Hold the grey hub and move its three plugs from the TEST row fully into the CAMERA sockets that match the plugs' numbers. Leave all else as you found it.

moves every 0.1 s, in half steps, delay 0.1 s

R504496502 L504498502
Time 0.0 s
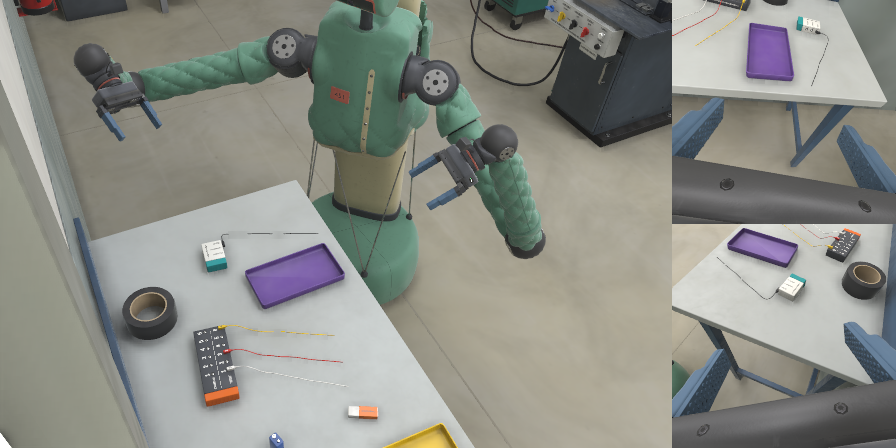C545 R384745574558557442446473420110e339796701 L558755538417550475472501596110e653839581

R504494502 L502494501
R502484501e503492490 L502486501e496490500
R502472501e502478492 L504474502e496480503
R503460504e502466492 L504462502e498468504
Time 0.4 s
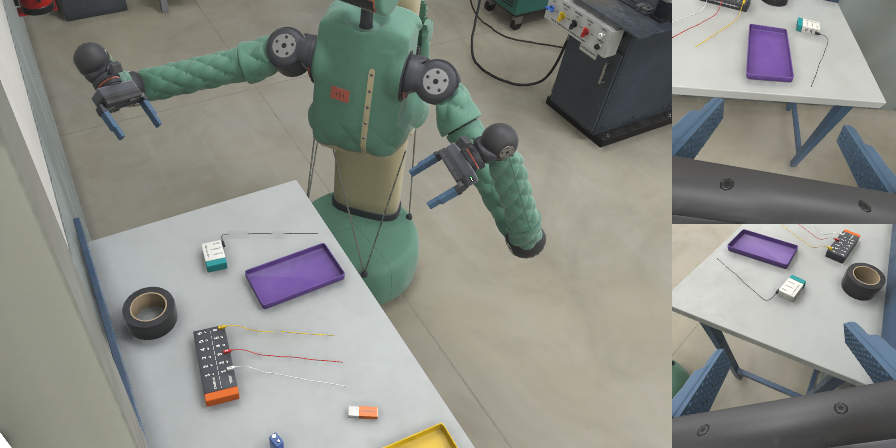C545 R384743574559556442446473420110e339795700 L558753538417550475472501596110e653838580

R503452504e501462489 L503454504e498458499
R502444501e501456485 L502444501e497450492
R502446501e501458485 L502448501e496452494
R504448502e503458486 L502448501e497454496
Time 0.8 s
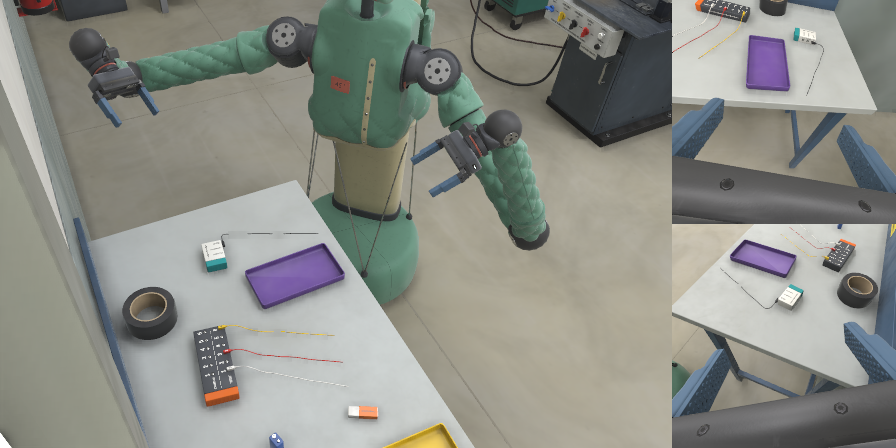C545 R384732574559556442446473420110e339786700 L558743538417550475472501596110e653829580

R504452502e503460490 L504452502e497458501
R504450502e501458489 L504450502e496456498
R504456502e502462492 L504456502e497462501
R502452501e501460489 L504454502e496458498
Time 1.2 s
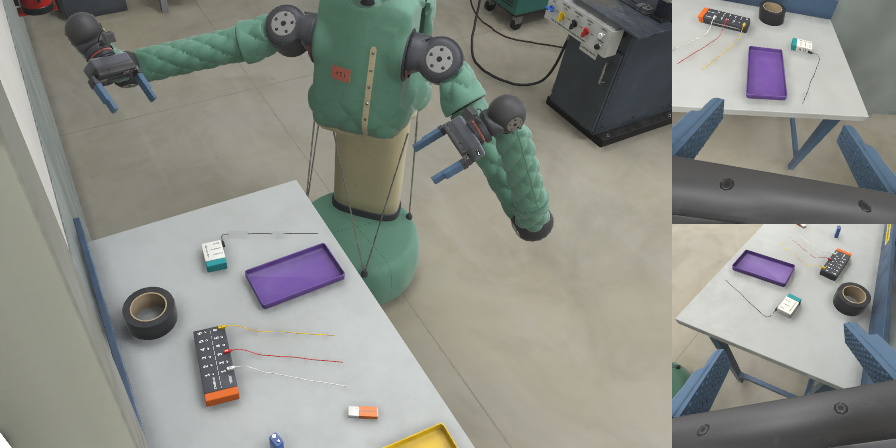C545 R384722574559556442446473420110e339776700 L558733539417550475472501596110e653819580

R502456501e501462489 L504458502e497462501
R504458502e503464490 L502458501e497462501
R504456502e503462490 L502456501e496460500
R503452504e501460489 L504454502e496458500
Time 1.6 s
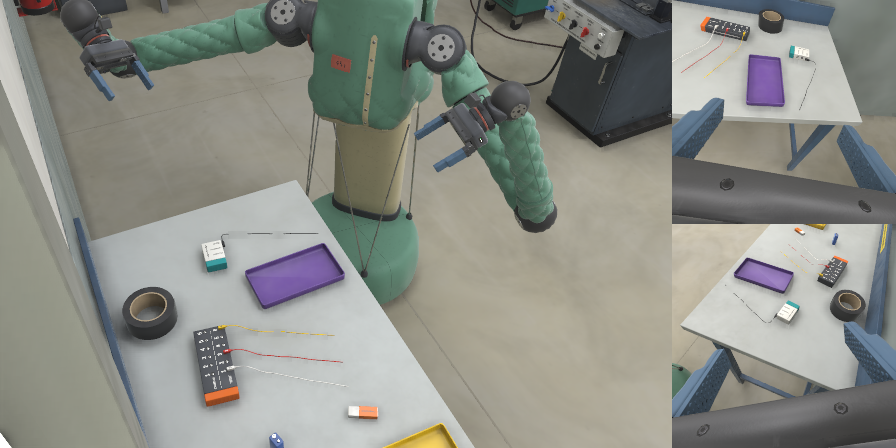C545 R384713574559556442446473420110e339767700 L558724538417550475472501596110e653810580

R503452504e501462489 L504454502e496460498
R504454502e502462487 L504456502e496460498
R502456501e502464487 L504456502e496462500
R502462501e502466492 L504464502e496466504
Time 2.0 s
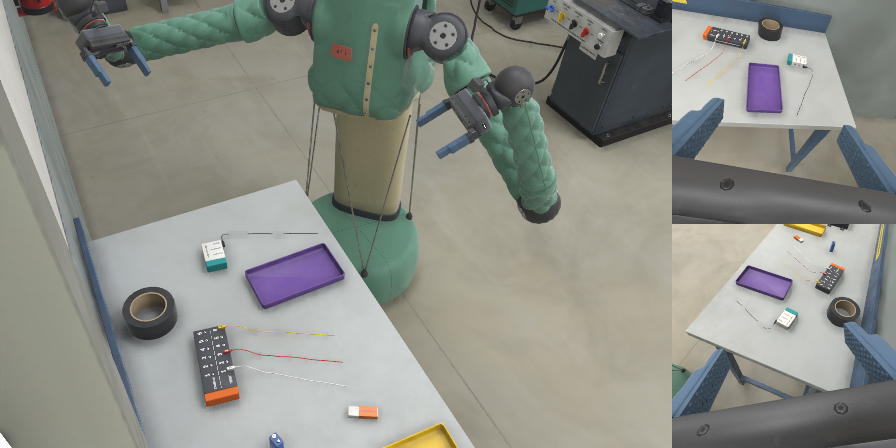C545 R384704574559556442446473420110e339757700 L558715538417550475472501596110e653800580

R504470502e502470496 L502472501e495474509
R504484502e502486496 L503486504
hold
hold
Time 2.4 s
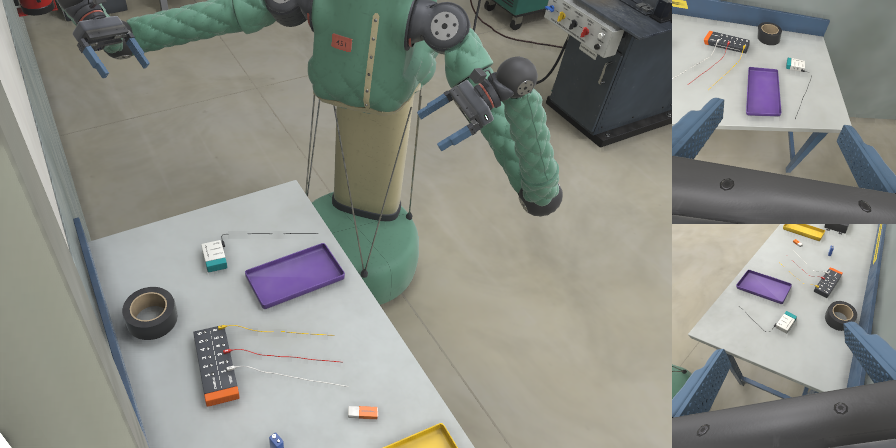C545 R384700574559556442446473420110e339750701 L558711539417550475472501596110e653794581

L503496499
hold
R504496504
R505498498 L498498499
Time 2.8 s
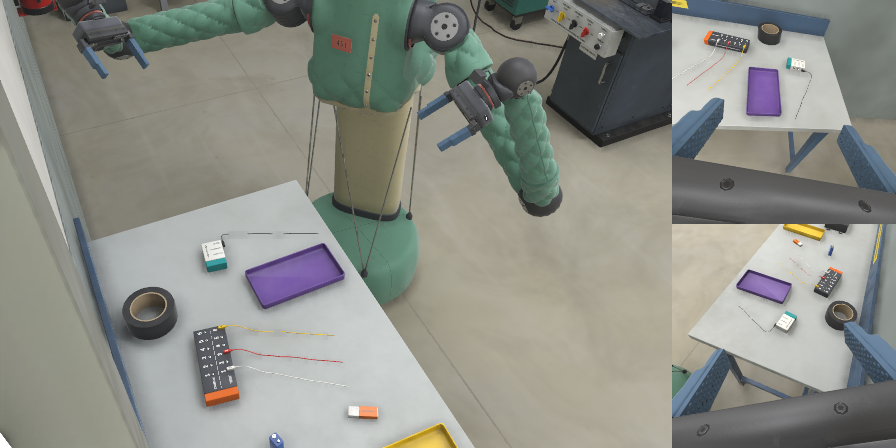C545 R384700574559556442446474420110e339750701 L558711538417550475472501596110e653795581

R508502488500502500492 L490502493500500500493
R516508472502502501500 L475508483501500498500
R522516457504504502484 L460514473502500496486
R529524438504506500500 L446520461502500496500
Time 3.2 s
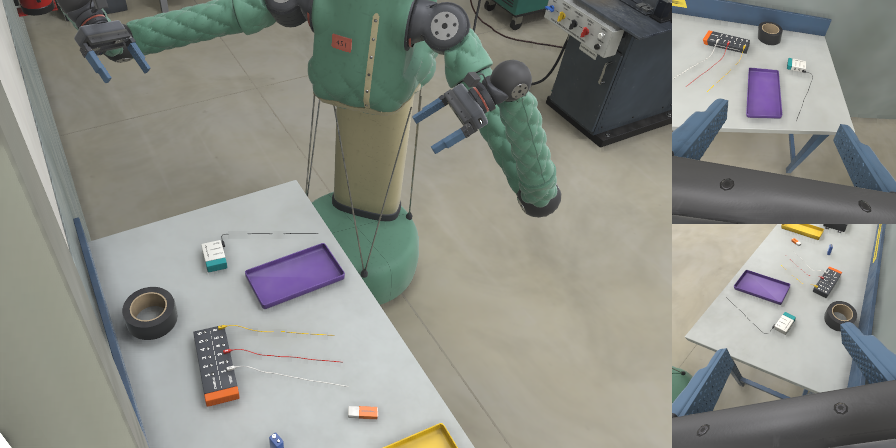C545 R386701570558557442445474420095e340751698 L554712536418551476472501596096e651794580

R535530426504508500489 L432526452500500496490e449500468
R540534417506508501500 L422530445501498494500e440500463
R540536413508510502487 L418530445502498492489e438496462
R544536408509512500500 L416530444502500492500e437492461
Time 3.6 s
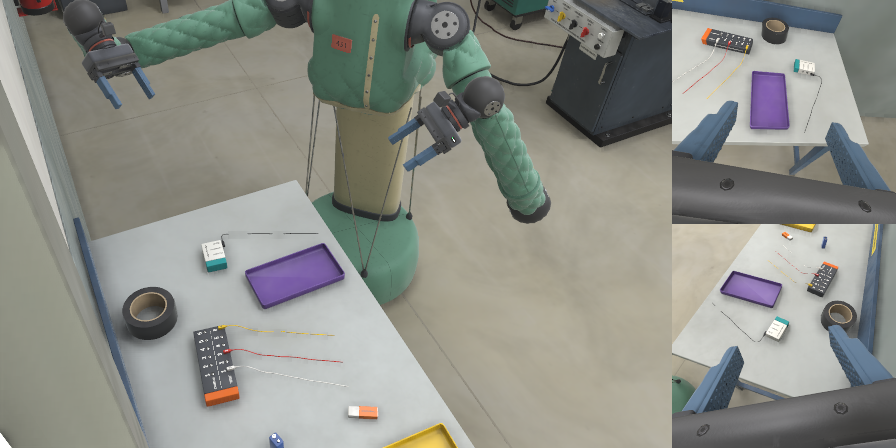C545 R393709553555560442441478422073e343755684 L538718525420555476472500596076e643794573

R543536410509514500487 L416530444502500492489e434492462
R542538409508514502500 L417532442503498490500e431490463
R543536410508514502487 L417530442503498490488e429488464
R541536411509514500500 L419530443503498490500e430486467
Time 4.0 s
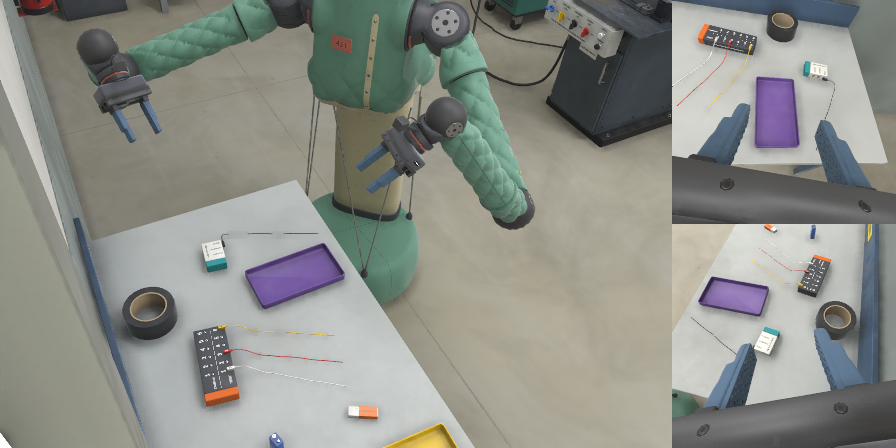C545 R402718533549564441434483427047e348757666 L520726512424562478472500596054e629791565

R542538409511514501487 L416530444503498490489e428484466
R541538411510514503500 L418530445503498490500e429484468
R542540412511514501489 L417532442501500489490e428482470
R540542413511516501500 L417534442501500489500e424480473
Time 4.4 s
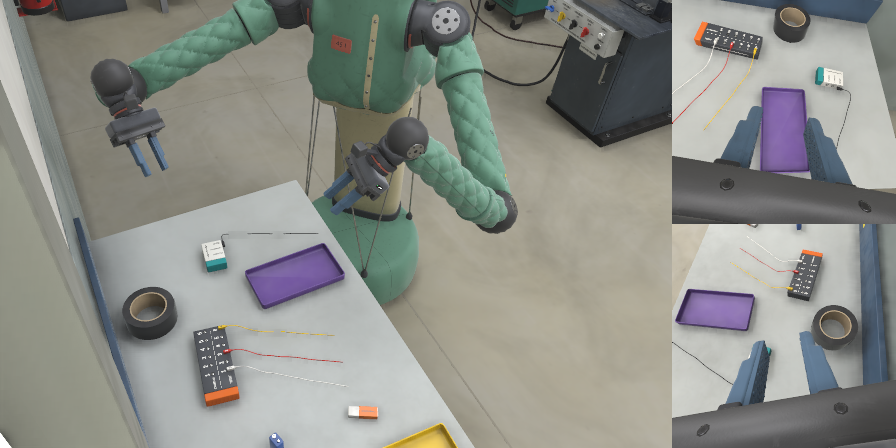C545 R410727513543570442427488432021e356757648 L501733499430568479471500596032e615787558

R538546416510516503490 L420536446503498490492e424482477
R538550416508514502500 L420540446503498490500e423484479
R538556416509514500497 L420544446503498490494e424482482
R536560420509514500500 L423548448503498490500e427484485
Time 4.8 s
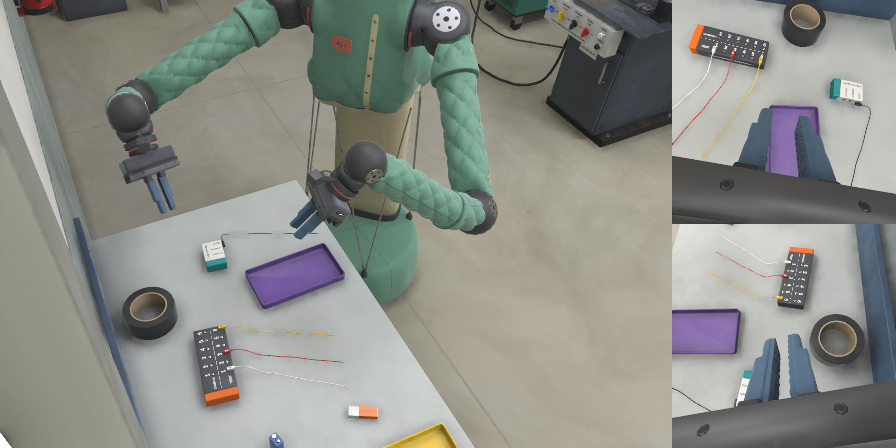C545 R418738494537574444421493439004e366758633 L483743487435574481471500596017e600783552

R535564421508514502495 L423550448501498489497e426482487
R533568427508514502500 L427556450502500492500e427484490
R533570430509512500500 L429558450502500492500e426482492
R532574433508510502500 L432564452502498492500e426486496
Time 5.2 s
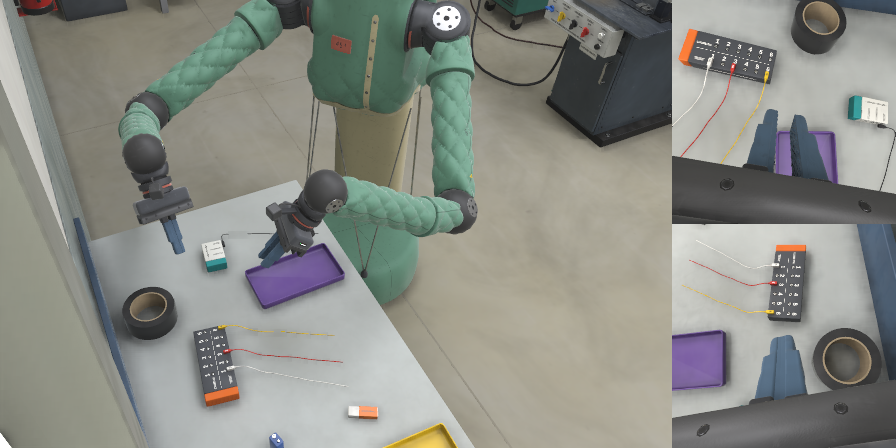C545 R426753477531578446415497447000e377759621 L466755475441579483471499596014e586779549

R526570439506510501500 L437560457501498494500
R526568444506510501500 L441560461501498494500
R522560453504508500500 L450552466500498496500
R518548464502506501500 L462542474499500497500
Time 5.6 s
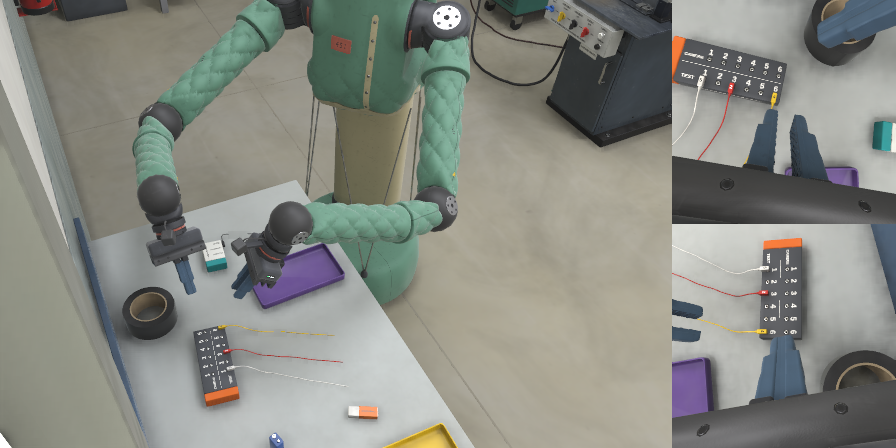C545 R431768464528581449412500452000e388761611 L452769466446582483470499595014e573776549

R514536473 L470532480
R510526480 L479524485
R508516488 L488514489
R505508494 L494506495
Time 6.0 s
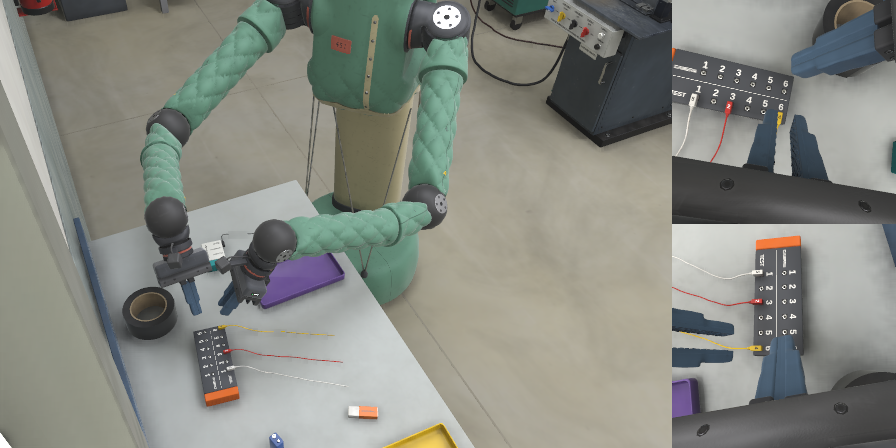C545 R434776458527582449411500454000e393762607 L446776461447583483470500595014e566774549

hold
hold
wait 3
R504492502 L503492504
L504492504
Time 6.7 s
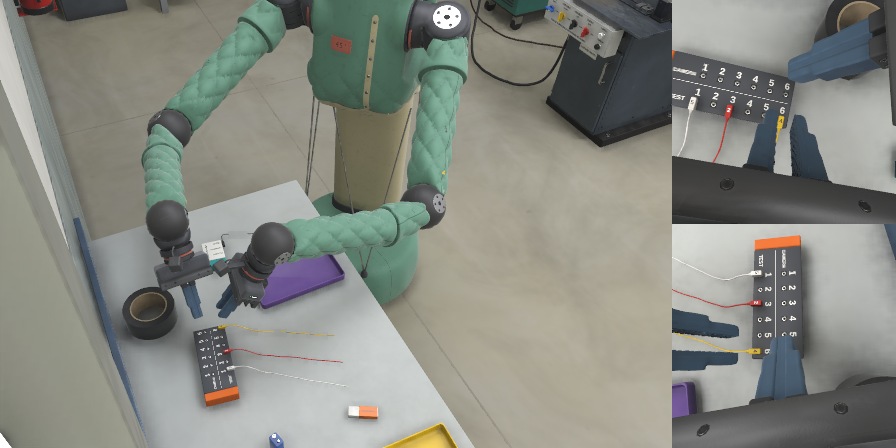C545 R434777457526582449411500454000e394763606 L445777461446583483470500595014e565774549

hold
R503496504
hold
hold
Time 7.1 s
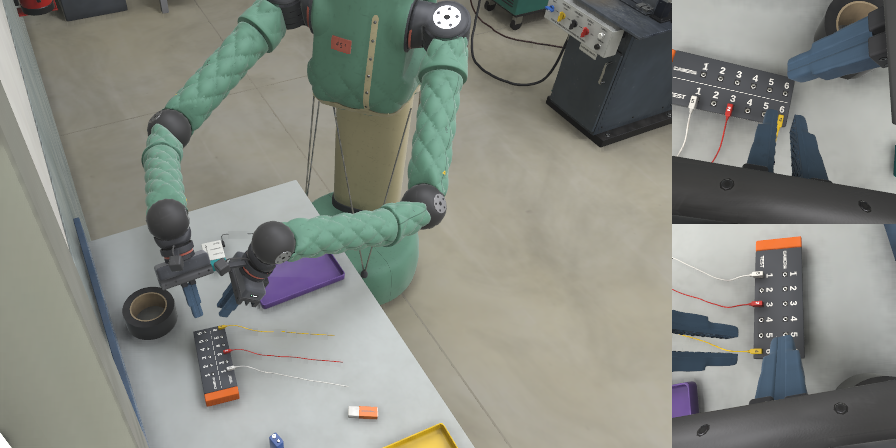C545 R434777457526582449411500454000e394763606 L446776461446583483470500595014e565774549

R502506501 L497502501
R503518499502500501500 L494510499
R503538495 L487524498
R504550493500502500500 L483534498e464504509
R504550497 L487538500e465506507
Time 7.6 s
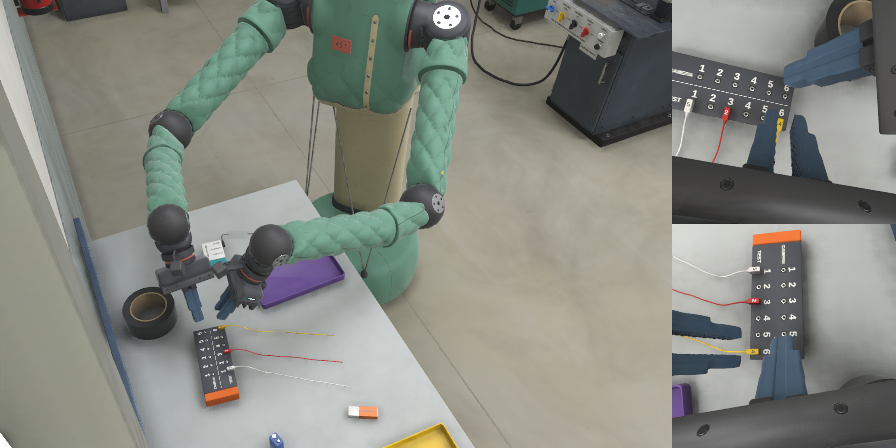C545 R434781456526582449411500454000e395764606 L444779460446583483470500595014e564775549

R502538501 L493536501500502500500e474506507
R502530501 L499528502
R504526502 L501518503500500500500
R503520504 L504512502
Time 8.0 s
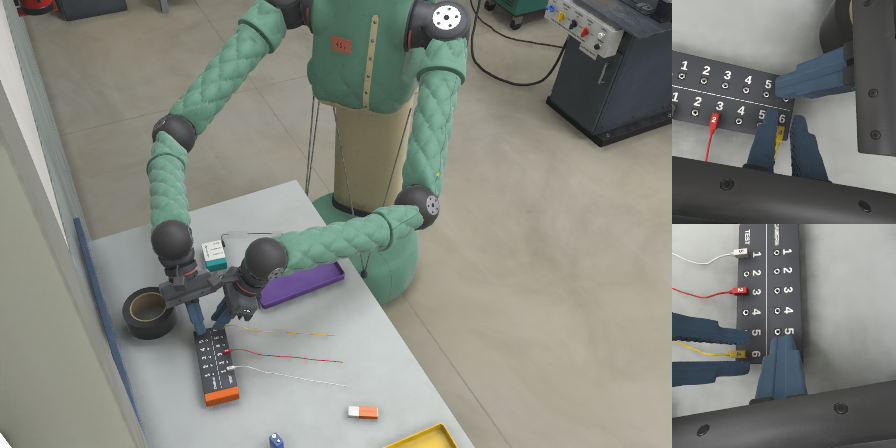C545 R434791456526582449411500455000e397768607 L441787460446583484471500596014e562778551

R501528503 L502510501
hold
L501502498
hold
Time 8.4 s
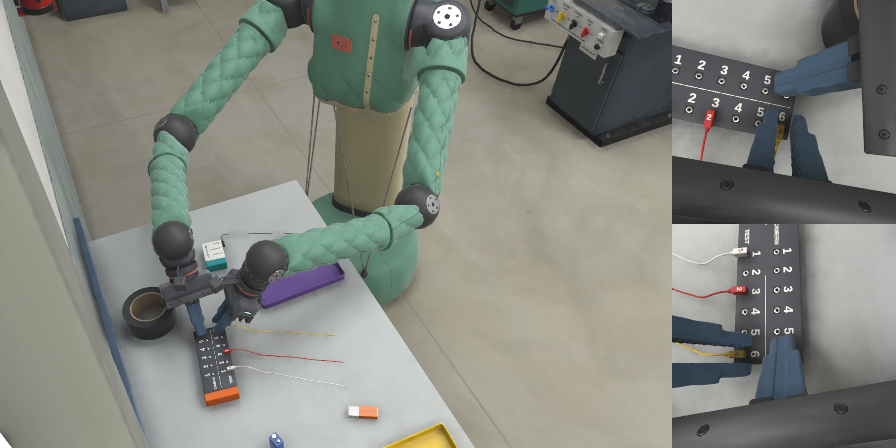C545 R435791456526581447411499455000e397769607 L442790460446583484471500596014e561778552

R502530501
Re525510486
hold
hold
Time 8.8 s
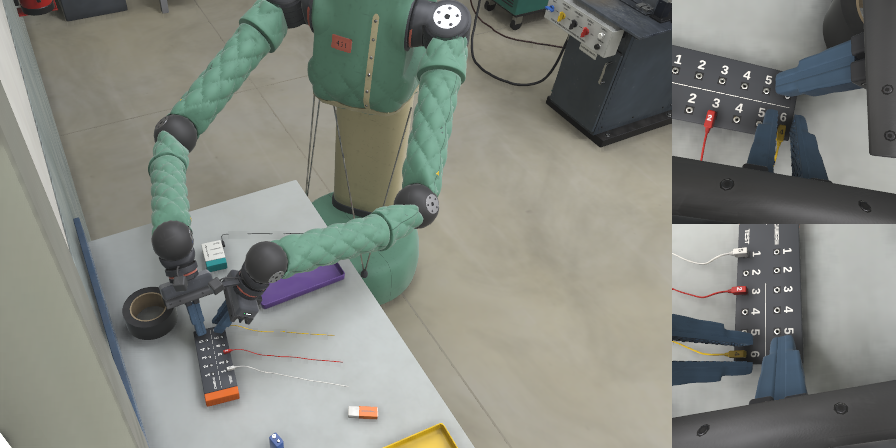C545 R435791456526581447411499455000e397769607 L442790460446583484471500596014e561778552

L502496501500500500486
hold
hold
hold
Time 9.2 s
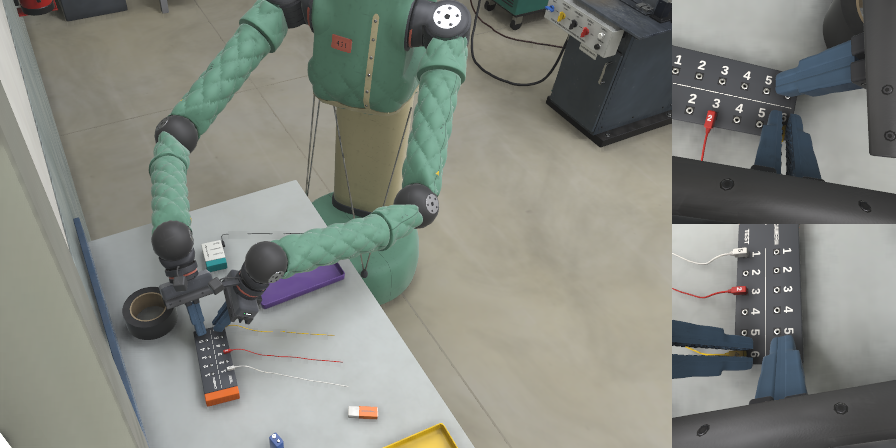C545 R435791456526581447411500455000e397769607 L442790460447583484471500596006e561778552

hold
L502492501
L502486501
L502476501
L500466500
L498462490
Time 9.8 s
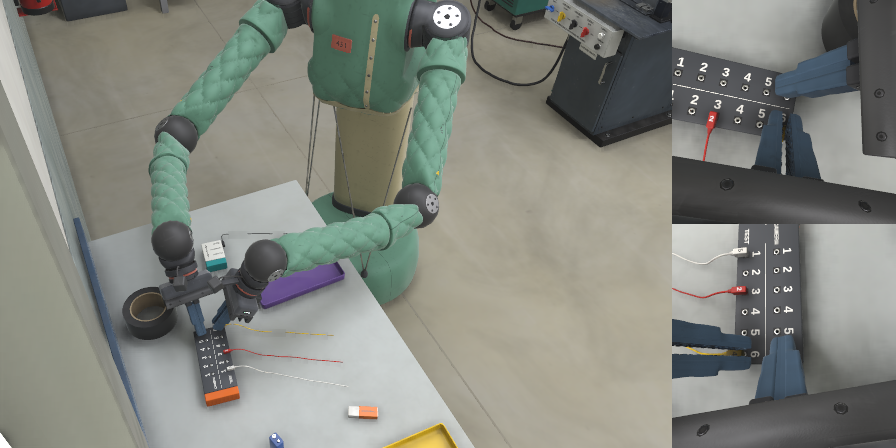C545 R435791456526581447411500455000e397769607 L442787460447583484471500596006e561777551

L495472479
L488482462
L482492451
L483504453
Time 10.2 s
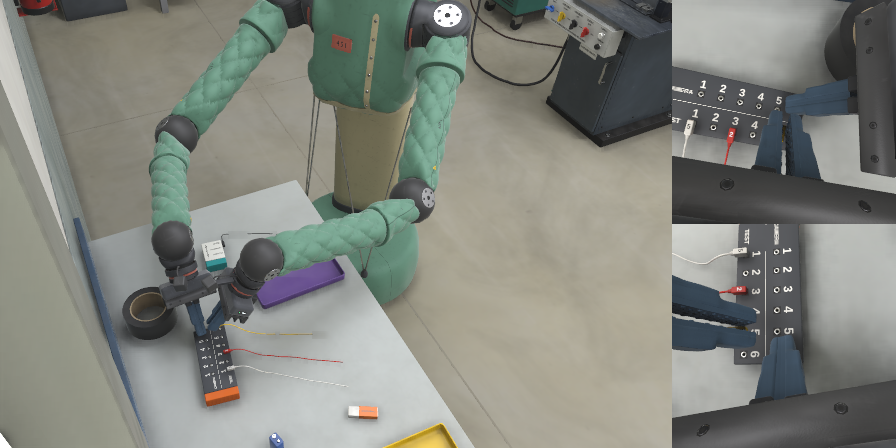C545 R435791456526581447411499455000e397769607 L440782454447583484471499596006e557771549

L488512462
L495516479
L499514493
L504510497
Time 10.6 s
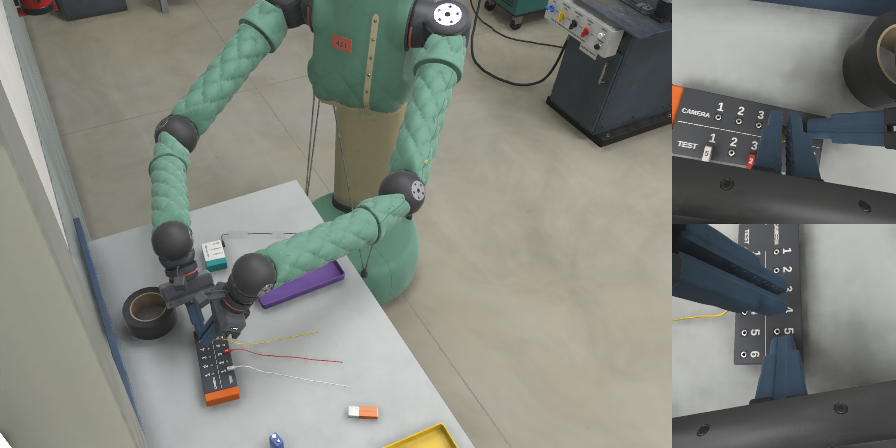C545 R435791456527581447411500455000e397769607 L437785447447583484471500596006e550764548

hold
hold
L501496503
hold
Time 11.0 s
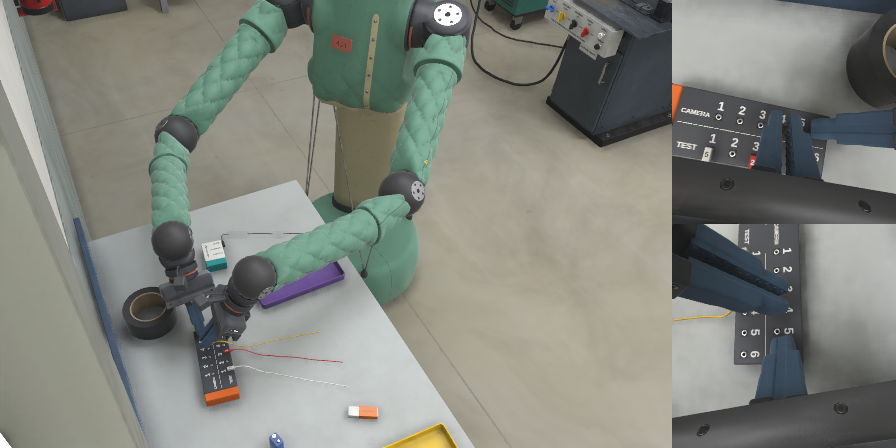C545 R435791456527581447411500455000e397769607 L437786447447583484471500596006e550764548

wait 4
L502500501
L502504501
L502508501e479498505
L504508502e479500505
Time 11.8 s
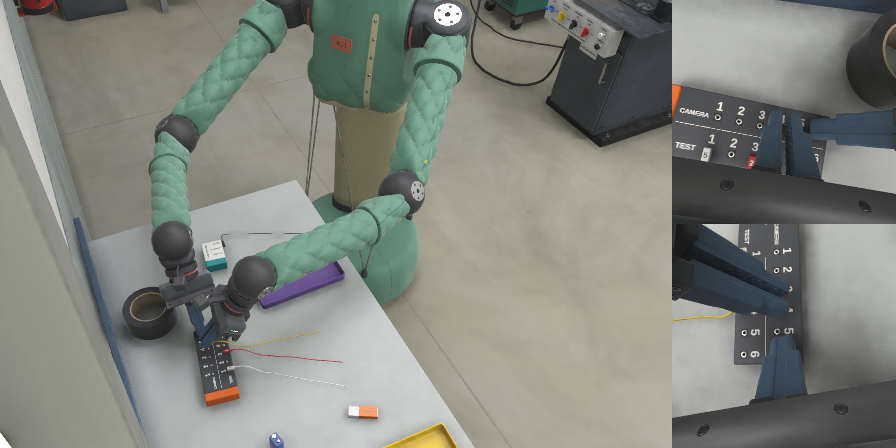C545 R435791456527581447411500455000e397769607 L437787447447583484471500596006e550765548

L504508502
L502512501
L502514501
L502514501
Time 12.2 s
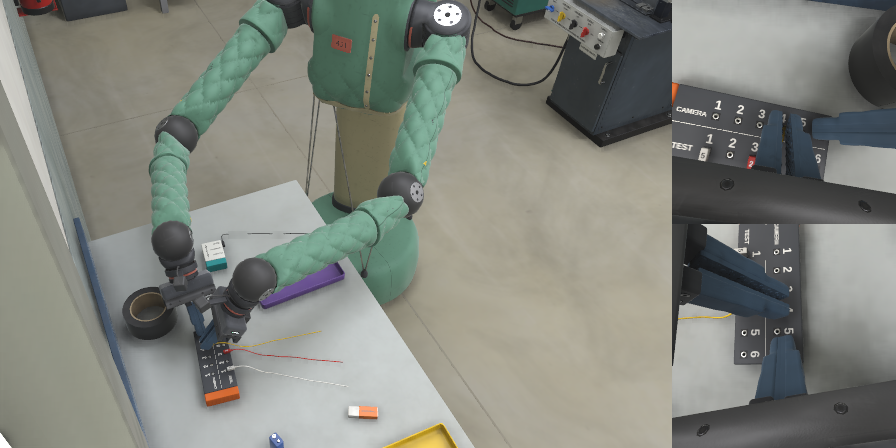C545 R435791456527581447411500455000e397770607 L437788447446583484471500596006e550766549

L502516501
L502520501
hold
R502498501500500500500 L502500501500500500500
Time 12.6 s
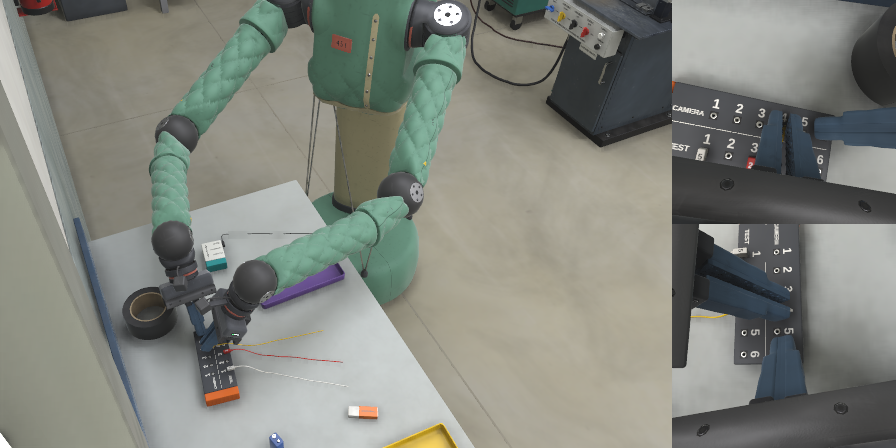C545 R435791456526581447411499455000e398770607 L437790447446583484471500596006e550767549

hold
hold
hold
hold
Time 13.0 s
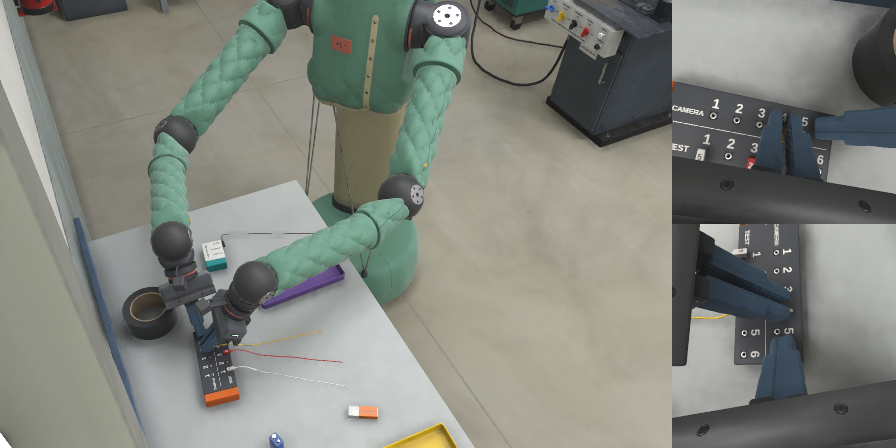C545 R434791455527580447411500454000e397770608 L437790447446583484471500596006e550767549

R503500504
L503500504501500498500
R503506504
R503514504
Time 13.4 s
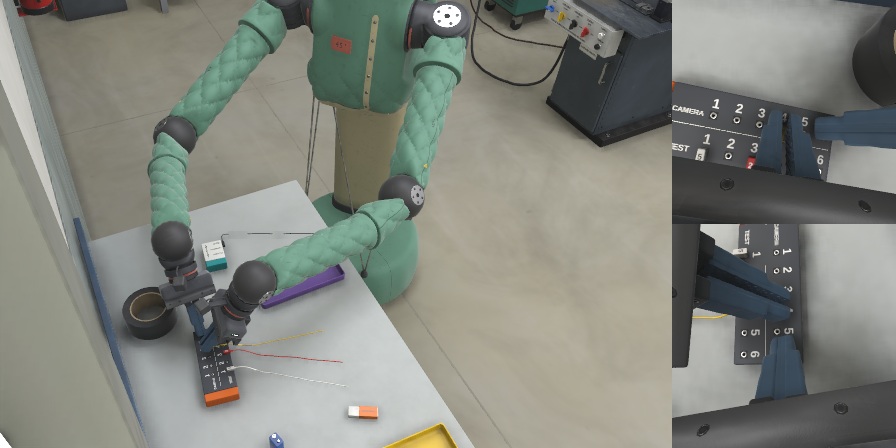C545 R434791455527580447411499455000e397770608 L437790447447583483471500596006e550767549

R503522504
R503528504
R502530501
hold
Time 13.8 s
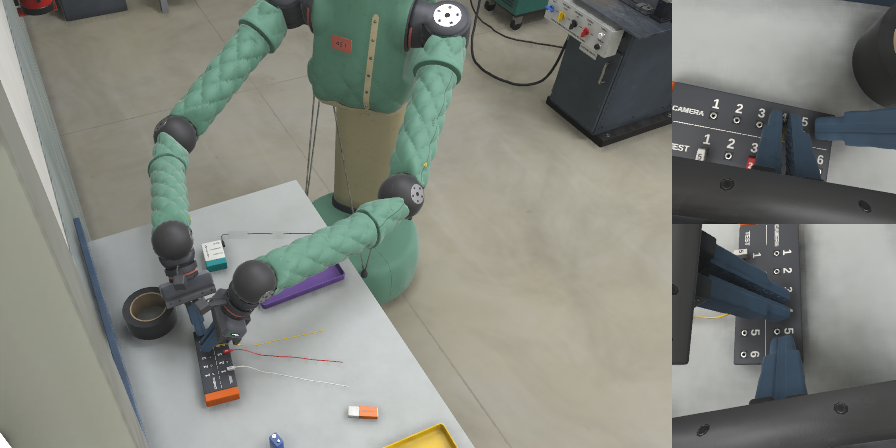C545 R434791455527579446411499454000e397770608 L437790447447583483471500596006e550767549

hold
R502522501 L504498502
R502514501 L504496502503500499510
R502512501 L504496502503500499508
